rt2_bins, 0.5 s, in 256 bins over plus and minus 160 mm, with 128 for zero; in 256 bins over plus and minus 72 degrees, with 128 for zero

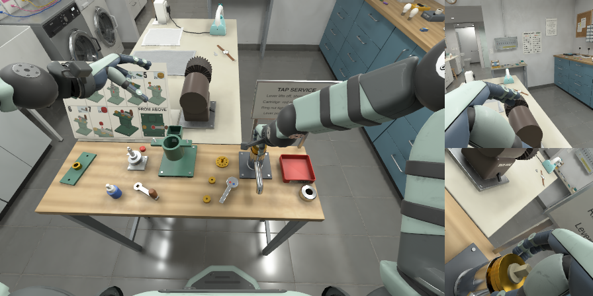R 525 -121 125, -1 2 -100, 100 3 0, 52, tips 13 7 105, 20 71 105, 6 71 106, -8 34 52. L 527 182 373, 24 -73 -64, -97 -10 -24, 81, tips 13 11 103, 20 -89 104, 5 -89 105, -8 -34 55. Base. Head 0 53. Camera 128 1 644, 60 0 -80, 0 -100 0

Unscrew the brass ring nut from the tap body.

0 129 128 128 127 129 40 161 127 130 128 128 126 128 128 126 127 128 128 128 128 129 128 128 128 128 0 128 128 128 128 128 128 128 128 128 128 128 128 128 128 128 128 128
